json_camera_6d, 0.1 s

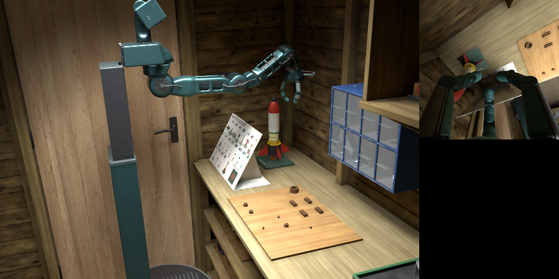R 405 -196 1872, 4 93 35, -69 28 -66, 33, tips 0 -25 153, 21 12 152, -22 13 152. Base. Camera 1627, -5 -95 -32
{"arm": {"position": [0.405, -0.196, 1.872], "rotation": [0.722, 0.215, -0.658, -0.691, 0.285, -0.664], "gripper": 0.033, "thumb": [0.000, -0.025, 0.153], "index": [0.021, 0.012, 0.152], "middle": [-0.022, 0.013, 0.152]}, "base": [0.000, 0.000, 0.000]}

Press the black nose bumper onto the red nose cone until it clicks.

{"done": true}
